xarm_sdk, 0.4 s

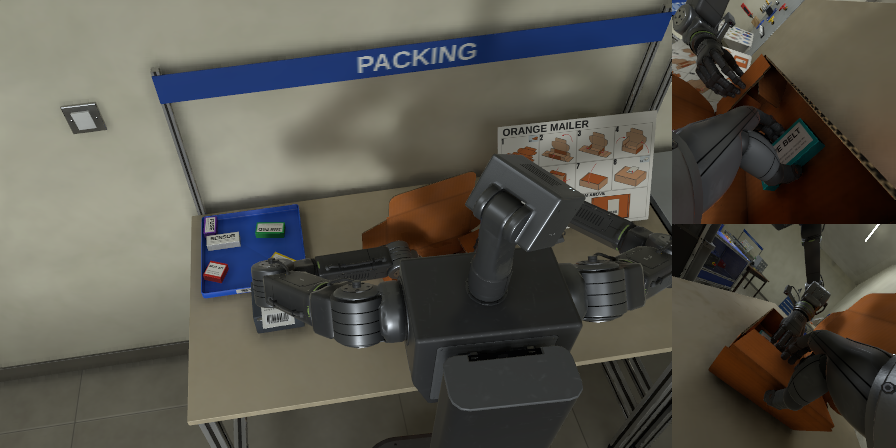R 408 -159 69, -8 36 -93, -25 90 37, 49, tips 14 13 104, 17 74 105, 3 75 104, -11 69 102, -23 67 92. L 354 -4 18, 1 0 -100, -28 96 -1, 39, tips 13 -15 104, 17 -67 105, 3 -67 105, -10 -66 102, -23 -63 92. Base. Camera -503 255 1327, 65 -2 -76, -9 -99 -5
right.set_servo_cartesian([408.3, -158.7, 69.4, 158.2, 1.0, -165.0])
right.set_gripper_position(515)
right.move_thumb(13.6, 13.1, 104.5)
right.move_index(17.4, 73.6, 104.8)
right.move_middle(3.2, 75.4, 104.3)
right.move_ring(-11.0, 69.5, 102.0)
right.move_little(-22.7, 67.1, 91.8)
left.set_servo_cartesian([354.4, -3.7, 18.2, -179.6, 0.6, -163.5])
left.set_gripper_position(412)
left.move_thumb(12.6, -15.4, 104.4)
left.move_index(17.0, -67.4, 105.4)
left.move_middle(3.3, -66.9, 105.1)
left.move_ring(-10.1, -66.5, 102.0)
left.move_little(-23.1, -63.1, 91.6)
base.move(0.0, 0.0, 0.0)

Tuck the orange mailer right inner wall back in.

right.set_servo_cartesian([412.6, -160.1, 77.9, 146.5, 0.0, -168.2])
right.set_gripper_position(519)
right.move_thumb(12.5, 7.7, 104.3)
right.move_index(17.3, 72.6, 105.3)
right.move_middle(3.2, 73.5, 105.4)
right.move_ring(-10.9, 73.2, 101.9)
right.move_little(-22.7, 74.2, 91.8)
left.set_servo_cartesian([355.6, -3.9, 10.8, -179.8, 0.6, -163.4])
left.set_gripper_position(252)
left.move_thumb(12.6, -35.0, 99.9)
left.move_index(17.0, -57.4, 104.5)
left.move_middle(4.3, -59.9, 103.1)
left.move_ring(-10.3, -63.7, 101.9)
left.move_little(-23.7, -62.7, 91.7)
base.move(0.2, -0.2, 0.0)
